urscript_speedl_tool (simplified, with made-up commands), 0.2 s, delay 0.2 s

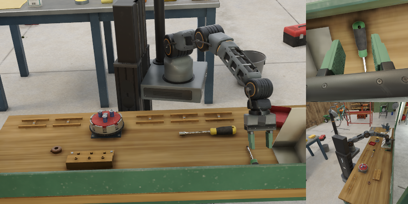R 326 812 1117, 1 90 -43, -100 0 -2, 46. Base. Camera 1740, -2 49 87, 100 4 0

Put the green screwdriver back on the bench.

speedl(in_tool([0.002, 0.000, -0.006, 0.00, 0.00, 0.00]), a=5)
rq_move(131)
set_base([0.000, 0.000, 0.00])
